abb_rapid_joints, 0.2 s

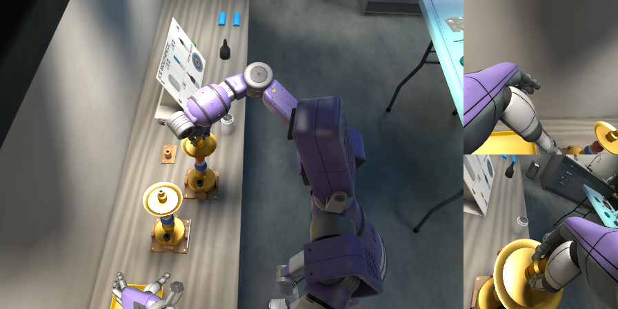R joints 128 48 -121 93 91 -112 158, 442 -349 310, 0 -1 -100, -49 -87 1, 23, tips 15 26 125, 25 62 126, 6 65 125, -10 43 56. L joints 67 55 -15 101 86 -76 52, 517 231 473, 7 -76 -64, -100 -9 0, 96, tips 15 12 123, 21 -106 124, 4 -106 125, -13 -107 122. Torso joints 511. Base. Camera 293 601 1522, 2 -59 -81, -100 -5 2
T_ROB_R: MoveAbsJ [127.6,47.7,-120.6,93.1,91.3,-111.6,157.7], vmax, fine, tool0;
T_ROB_R: g_MoveTo 23.0;
T_ROB_R: Set_thumb [15.3,25.5,124.6];
T_ROB_R: Set_index [24.7,62.0,125.8];
T_ROB_R: Set_middle [5.9,65.0,124.9];
T_ROB_R: Set_ring [-9.9,43.0,56.1];
T_ROB_L: MoveAbsJ [66.9,55.1,-15.5,100.9,86.0,-75.8,52.0], vmax, fine, tool0;
T_ROB_L: g_MoveTo 96.0;
T_ROB_L: Set_thumb [15.1,12.0,123.1];
T_ROB_L: Set_index [21.1,-105.7,124.2];
T_ROB_L: Set_middle [4.0,-106.2,125.3];
T_ROB_L: Set_ring [-12.5,-106.9,121.5];
Set_torso [510.8];
Set_base [0.0,0.0,0.0];

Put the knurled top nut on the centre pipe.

T_ROB_R: MoveAbsJ [128.9,50.0,-120.9,98.9,86.0,-109.5,150.6], vmax, fine, tool0;
T_ROB_R: g_MoveTo 26.1;
T_ROB_R: Set_thumb [15.3,23.6,124.6];
T_ROB_R: Set_index [24.7,63.4,125.9];
T_ROB_R: Set_middle [5.9,66.9,125.0];
T_ROB_R: Set_ring [-9.9,43.1,56.1];
T_ROB_L: MoveAbsJ [66.9,55.2,-15.4,101.0,86.0,-75.8,52.0], vmax, fine, tool0;
Set_base [-0.1,-0.2,0.0];
